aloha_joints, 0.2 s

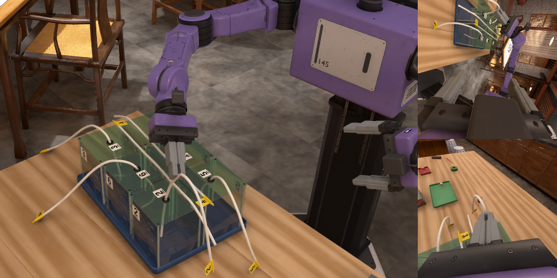R joints 87 27 97 64 92 44 -49, 739 -37 241, 54 65 -53, 83 -51 22, 5. L joints 132 48 37 68 38 -103 24, 566 260 354, -4 -90 -44, -9 -44 89, 94. Torso joints 728. Camera 1385 564 966, -63 -51 -59, -66 75 5
[2.311, 0.842, 0.639, 1.184, 0.664, -1.795, 0.414, 1.00, 1.515, 0.466, 1.697, 1.118, 1.604, 0.771, -0.850, 0.05, 0.728]

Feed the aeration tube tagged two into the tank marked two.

[2.312, 0.843, 0.639, 1.185, 0.664, -1.795, 0.414, 1.00, 1.445, 0.495, 1.702, 1.134, 1.619, 0.721, -0.888, 0.06, 0.728]
